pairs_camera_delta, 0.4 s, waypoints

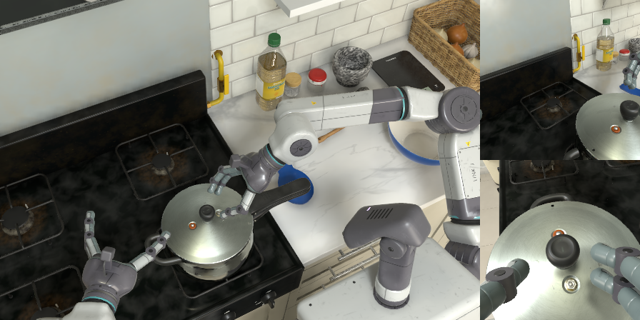R -43 93 1137, -69 60 41, -32 -76 57, 50, tips 0 -34 146, 12 33 147, -12 33 147. L -220 136 976, 11 -65 76, 97 22 5, 126, tips 0 75 145, 12 -74 147, -12 -74 147. Camera 1214, 2 -59 -80

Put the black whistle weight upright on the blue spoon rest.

R: position x=-2 y=-1 z=+4 rotation rx=+0.3 ry=+0.1 rz=+0.0 grip=+1 thumb thumb_x=+0 thumb_y=+0 thumb_z=+0 index index_x=+0 index_y=+0 index_z=+0 middle middle_x=+0 middle_y=+0 middle_z=+0 | L: position x=+1 y=+0 z=+0 rotation rx=+0.0 ry=-0.1 rz=+0.0
